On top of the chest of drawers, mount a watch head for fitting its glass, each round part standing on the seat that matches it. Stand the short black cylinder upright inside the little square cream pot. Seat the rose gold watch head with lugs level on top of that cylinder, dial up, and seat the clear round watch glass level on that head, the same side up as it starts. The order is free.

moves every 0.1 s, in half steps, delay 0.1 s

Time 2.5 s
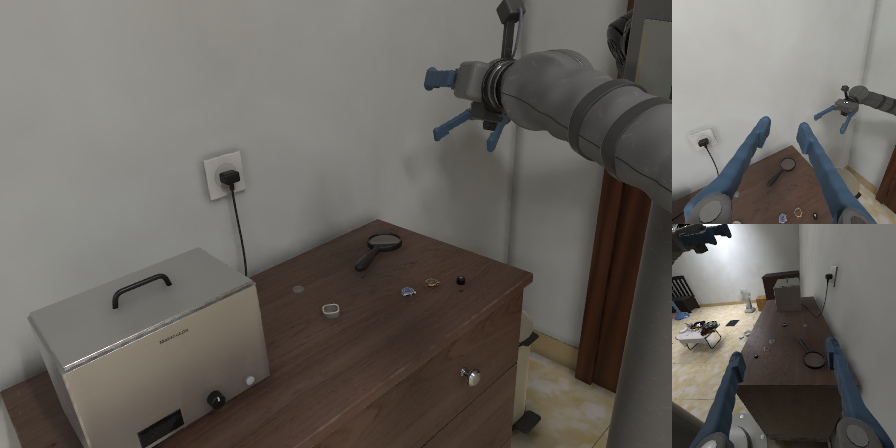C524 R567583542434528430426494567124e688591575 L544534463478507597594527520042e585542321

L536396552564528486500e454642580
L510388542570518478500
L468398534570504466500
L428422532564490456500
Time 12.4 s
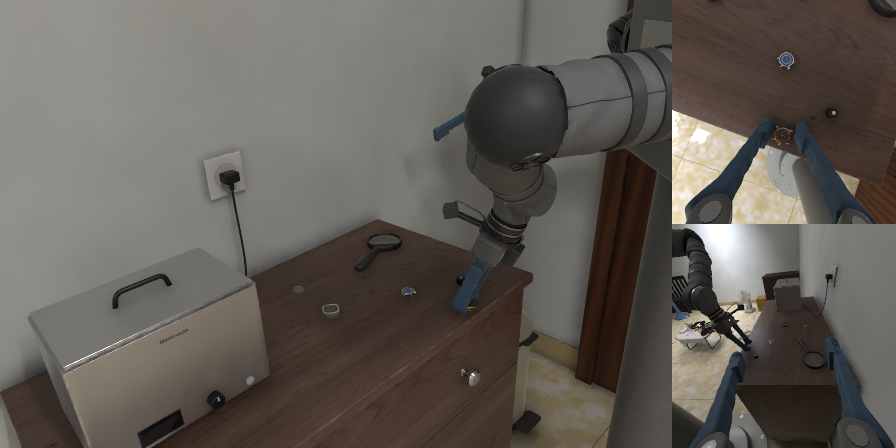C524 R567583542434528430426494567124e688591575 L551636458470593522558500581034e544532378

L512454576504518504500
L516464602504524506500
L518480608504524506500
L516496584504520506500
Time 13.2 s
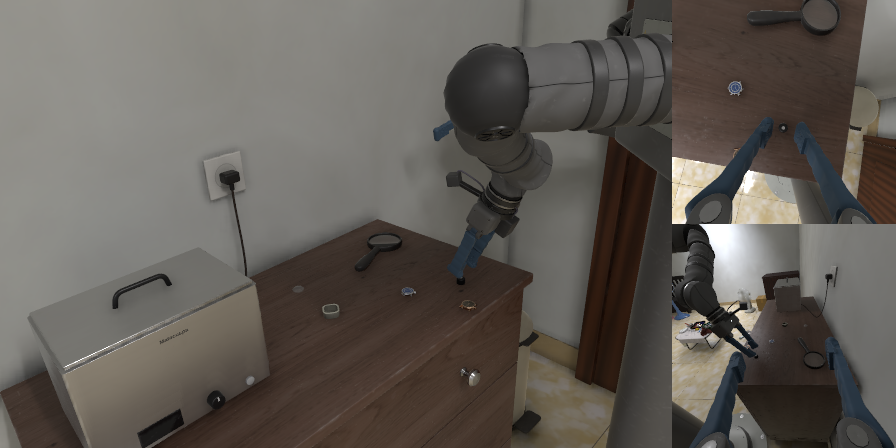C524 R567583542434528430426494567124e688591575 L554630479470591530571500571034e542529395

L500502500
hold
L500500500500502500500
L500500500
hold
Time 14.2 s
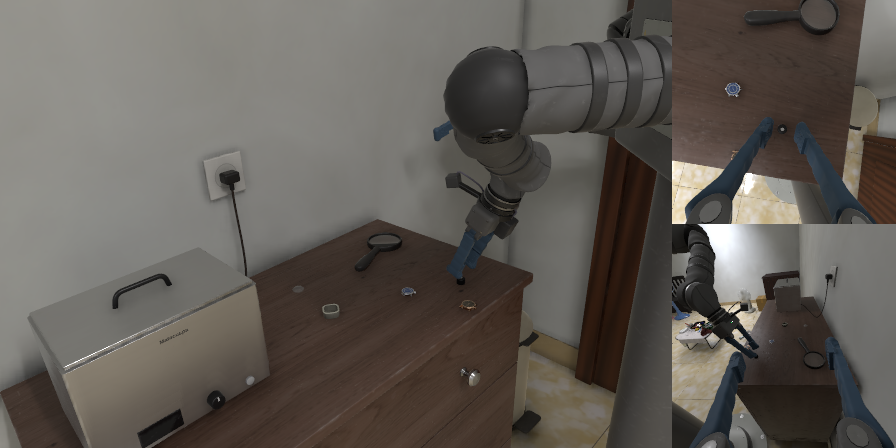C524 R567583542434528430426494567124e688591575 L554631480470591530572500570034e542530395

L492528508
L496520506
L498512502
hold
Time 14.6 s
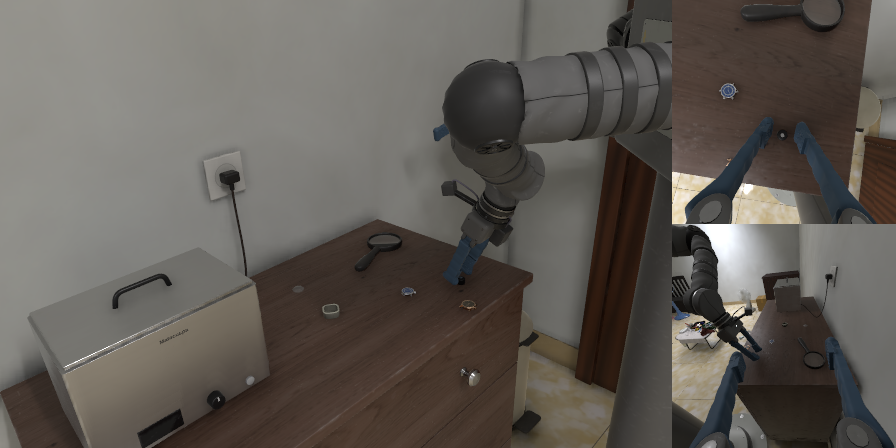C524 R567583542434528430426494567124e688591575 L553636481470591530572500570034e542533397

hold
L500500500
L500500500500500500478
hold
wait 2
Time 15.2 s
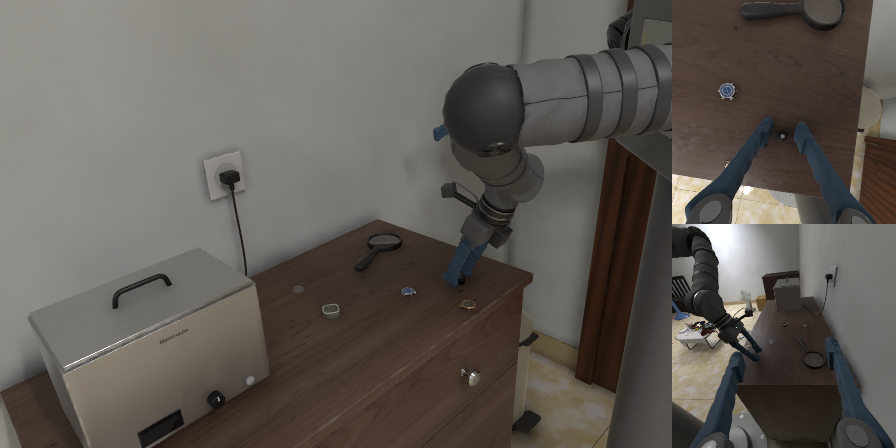C524 R567583542434528430426494567124e688591575 L552636481470591530572500570034e542534397

hold
hold
hold
hold
L496488498500500500496
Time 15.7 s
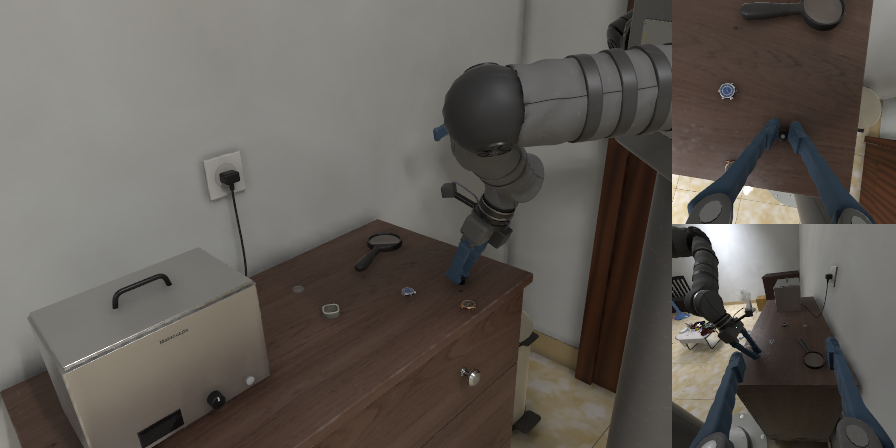C524 R567583542434528430426494567124e688591575 L552636481470591530572500570015e542534397

L486476494500498500500
L458468482500494500500
L428468468500490500500
L404476456500484498500
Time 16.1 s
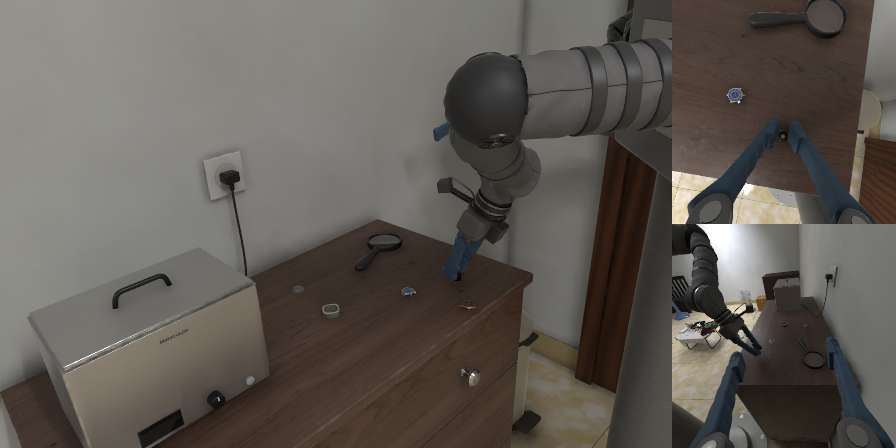C524 R567583542434528430426494567124e688591575 L549633479470591530570500571015e542531395

L390484448500480500500
L384490445500476500500
L382492445500474500500
L382494445500474500500
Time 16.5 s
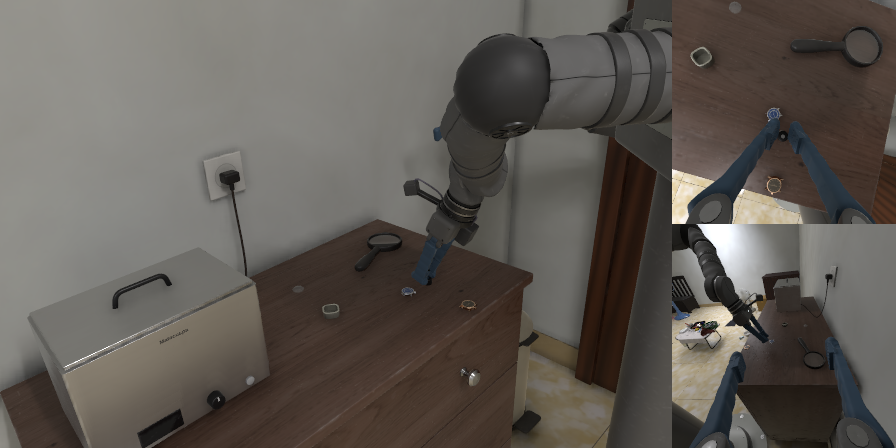C524 R567583542434528430426494567124e688591575 L532630471467591526562500578015e543526386

L382496445500474502500
L382498443500474502500
L384498443500474502500
L390500448500474500500
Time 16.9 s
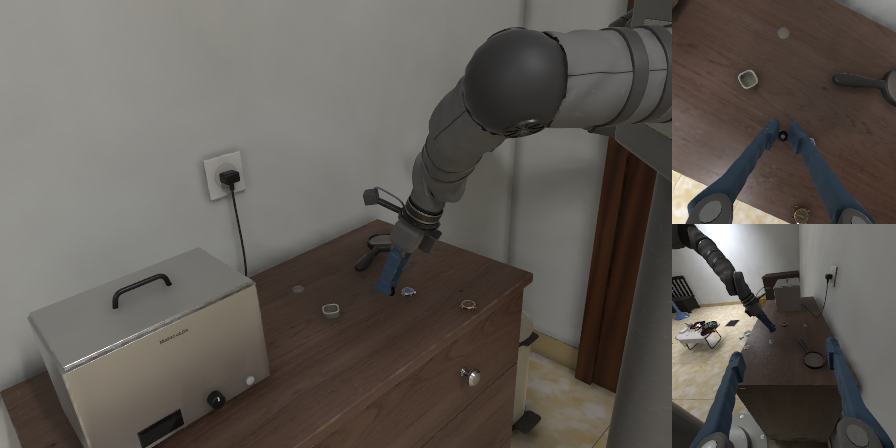C524 R567583542434528430426494567124e688591575 L513630463464591521550500587015e544524380

L402500452500478500500
L428502466500482500500
L454502478
L476502490500494502500
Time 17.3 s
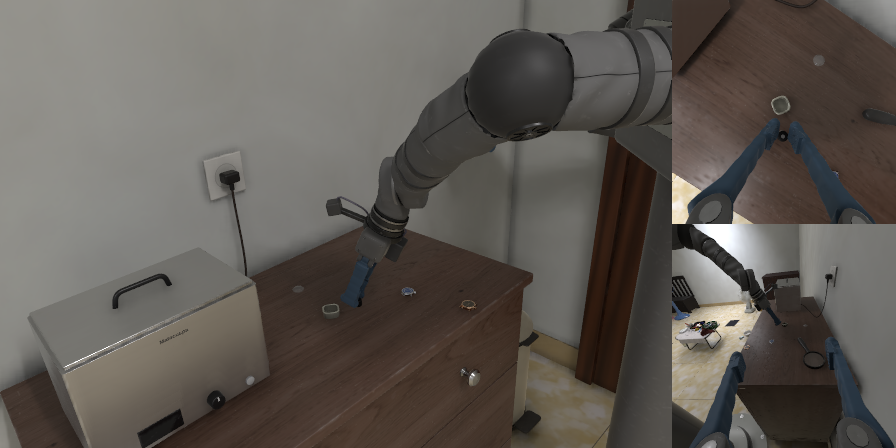C524 R567583542434528430426494567124e688591575 L498630455462591517539500592015e544524378

hold
hold
hold
hold
L494500502
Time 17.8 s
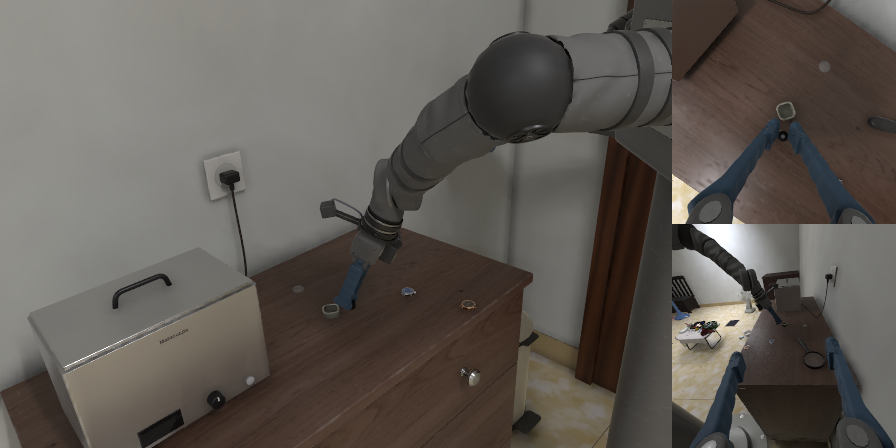C524 R567583542434528430426494567124e688591575 L496630454461591516538500593015e544525378

L486500506
L472502512
L462502516
L456504518
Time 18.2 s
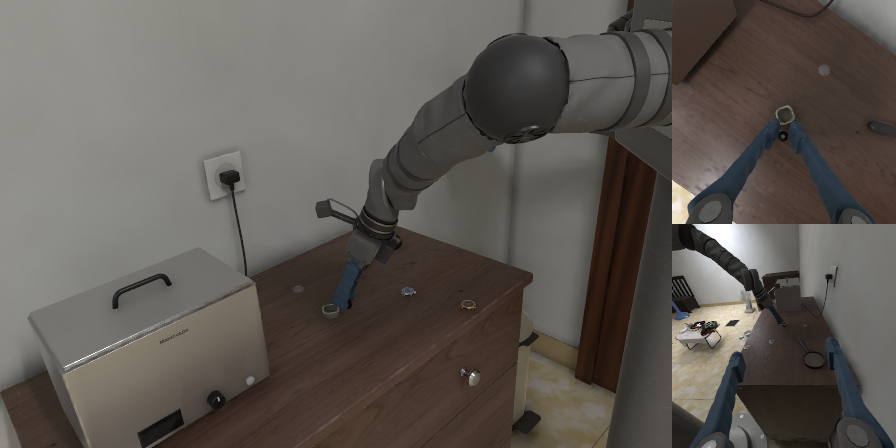C524 R567583542434528430426494567124e688591575 L493630456461591516538500593015e544525379

L458506518
L468508514
L478508510
L488510504
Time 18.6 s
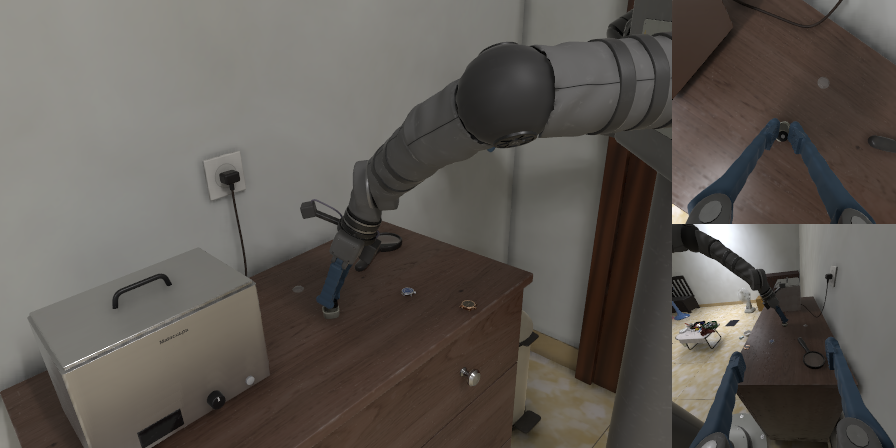C524 R567583542434528430426494567124e688591575 L487631458461591516538500593015e543527384

L496512502
L498514500
L500514500
hold
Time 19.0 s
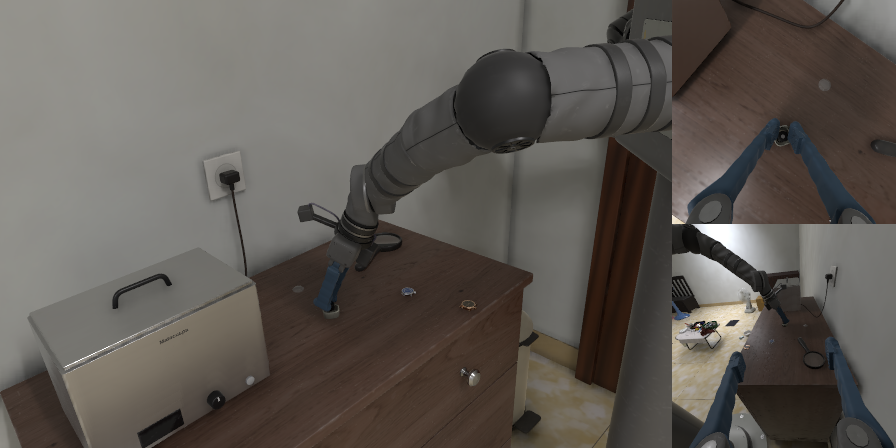C524 R567583542434528430426494567124e688591575 L486633458461591516538500593015e543529385

L500506500500500500510
L500502500500500500507
L500500500
hold
hold
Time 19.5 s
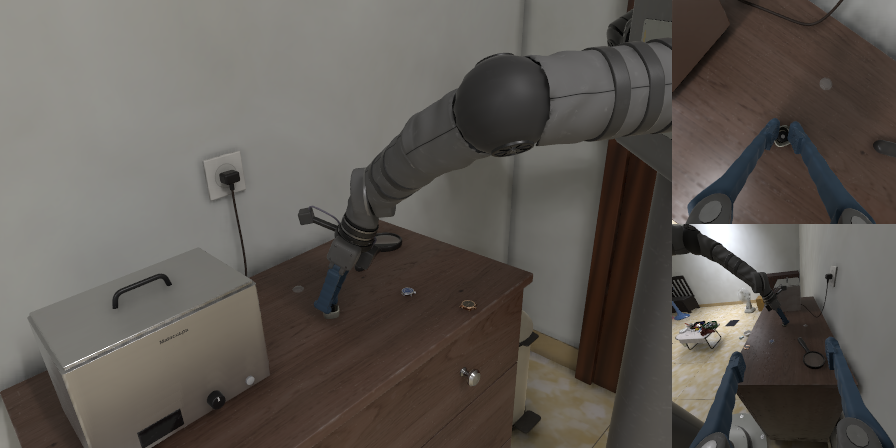C524 R567583542434528430426494567124e688591575 L486634459461591516538500593015e543530385

hold
hold
hold
hold
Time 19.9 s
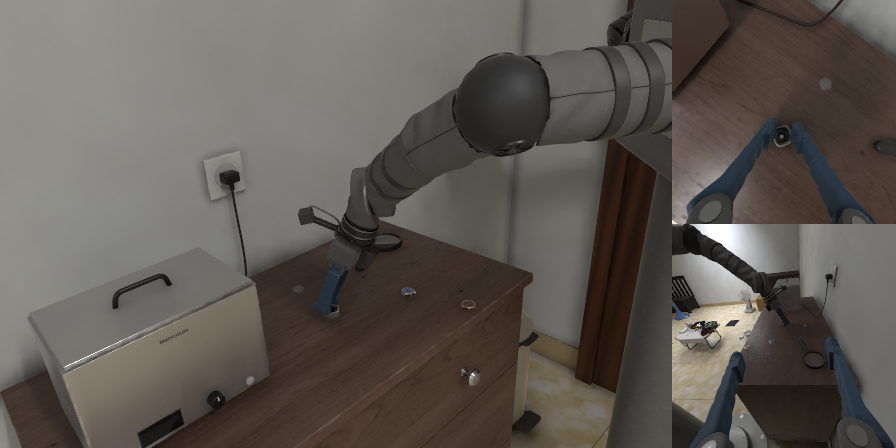C524 R567583542434528430426494567124e688591575 L486634459461591516538500593022e543530385

hold
L500486502
L496472508502502502478
L486460540506506514500
L476460574512512526500
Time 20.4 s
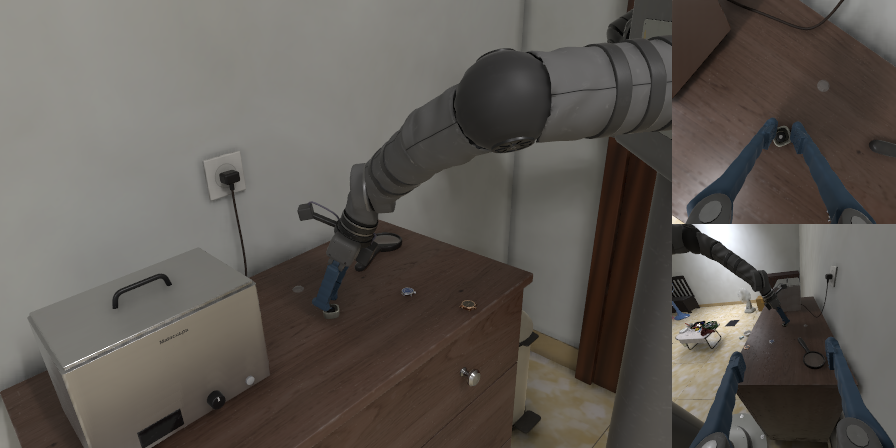C524 R567583542434528430426494567124e688591575 L485631459460590517538500592022e543529385

L470474600516516532500
L470490602516516534500
L476504578514512526500
L486510548510508518500
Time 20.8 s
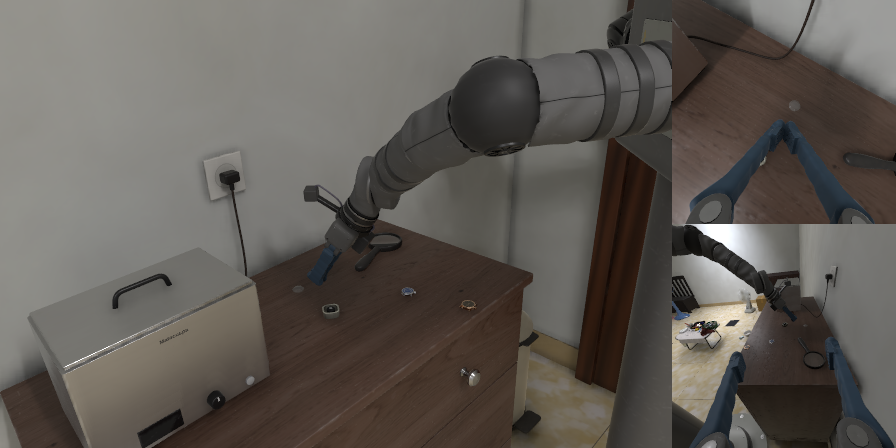C524 R567583542434528430426494567124e688591575 L481627474448581527546500589000e542531389

hold
L498506508
hold
hold
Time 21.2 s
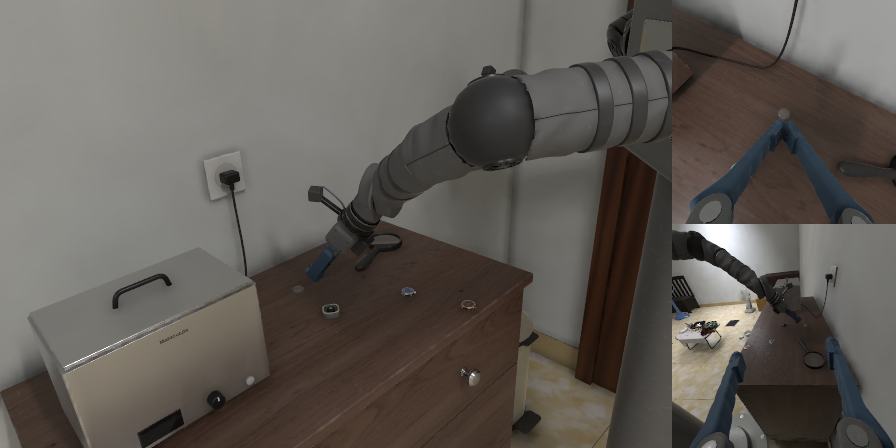C524 R567583542434528430426494567124e688591575 L479629478444577531548500588000e542536391

hold
L494492502
L488488506
L470492516500500502500
L454506526
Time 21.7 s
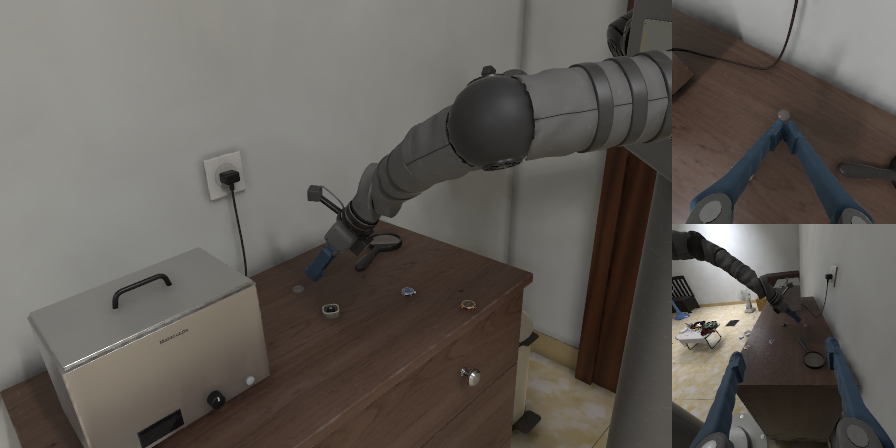C524 R567583542434528430426494567124e688591575 L479628478444577531548500588000e542536391

L442522532
L442534534
L444542532
L450544528
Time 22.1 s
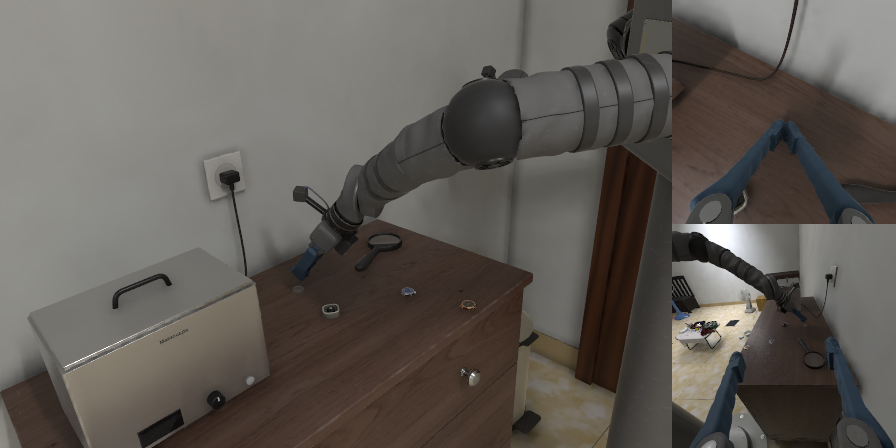C524 R567583542434528430426494567124e688591575 L471630483444577531548500588000e542539399

L464538520
L478526512
L492514504
L504508498
